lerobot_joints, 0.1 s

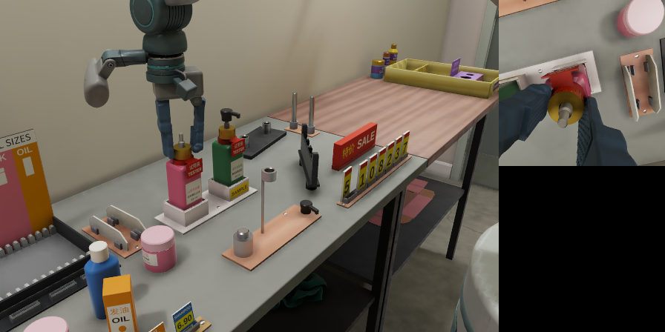R joints -4 48 77 0 54 33, 691 51 150, 1 0 -100, 48 88 0, 33. Torso joints 268. Camera 79 508 474, 61 -66 -43, -74 -67 -1
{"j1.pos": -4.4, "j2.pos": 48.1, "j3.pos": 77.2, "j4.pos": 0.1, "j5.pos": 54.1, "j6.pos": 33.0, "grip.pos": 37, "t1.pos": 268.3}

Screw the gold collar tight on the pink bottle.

{"j1.pos": -4.1, "j2.pos": 48.8, "j3.pos": 75.9, "j4.pos": 0.0, "j5.pos": 54.8, "j6.pos": 54.3, "grip.pos": 23, "t1.pos": 268.3}
